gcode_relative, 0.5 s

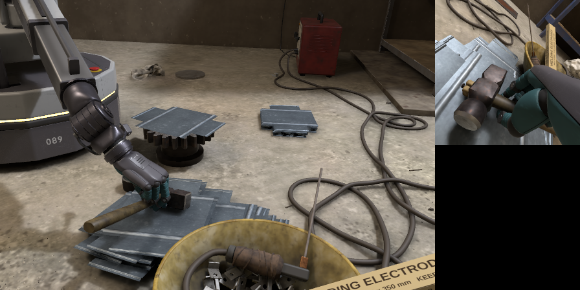R 110 -772 81, 6 -6 -100, 58 -81 8, 6, tips 17 36 121, 26 61 123, 5 52 119, -8 29 63, -18 30 56. Camera -173 -1395 558, 53 73 -43, 81 -58 2

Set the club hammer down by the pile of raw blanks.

G91 G1 X0.0 Y0.5 Z56.3 A0.0 B0.0 C0.0 S46.9
M100 (thumb) -3.3 -22.8 3.4
M100 (index) -1.7 14.7 0.6
M100 (middle) 1.4 24.4 4.1
M100 (ring) -0.7 2.0 11.9
M100 (little) -1.0 1.7 11.9
